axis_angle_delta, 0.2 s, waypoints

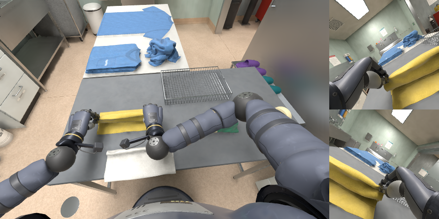R 479 32 926, 60 9 -80, 80 1 60, 0, tips 17 41 125, 24 54 127, 2 49 125, -13 47 122, -28 49 110. L 473 256 926, 59 -8 -80, -80 -1 -59, 0, tips 14 -40 125, 20 -53 126, 3 -50 125, -13 -47 122, -28 -49 110. Base. Head -6 54. Camera 123 -7 1441, 58 -6 -81, -10 -99 0

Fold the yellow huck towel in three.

right position: -0.9 0.0 -1.6; rotation: 0.09 -1.00 0.00 2.5; thumb: 0.2 3.4 -1.7; index: -0.5 -2.0 -0.9; middle: 0.3 -0.9 -0.5; ring: 0.0 -0.1 0.0; little: 0.1 0.1 0.0
left position: -0.9 0.0 -1.6; rotation: 0.09 -0.98 0.19 2.6; thumb: 0.5 -3.4 -1.8; index: 0.0 1.9 -0.9; middle: 0.2 0.9 -0.5; ring: 0.0 -0.1 -0.1; little: 0.0 -0.1 0.0
base: 0.0 0.0 0.0
head: -0.2 0.0
